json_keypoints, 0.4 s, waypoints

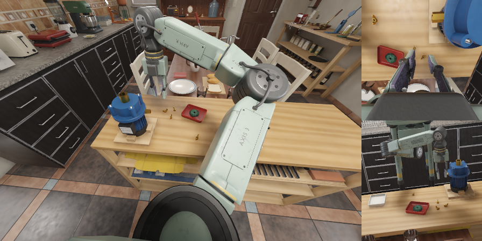R 683 141 182, -1 0 -100, 7 100 0, 31. Base. Head 5 47. Camera 236 7 490, 68 6 -73, 9 -100 0
{"arm": {"points": [684.3, 140.2, 302.4, 681.6, 115.4, 182.3, 685.0, 165.9, 182.5]}, "base": [0.0, 0.0, 0.000], "head": [0.087, 0.817]}

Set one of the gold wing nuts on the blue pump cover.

{"arm": {"points": [708.0, 104.3, 174.8, 705.5, 80.9, 54.9, 709.6, 127.1, 54.7]}}
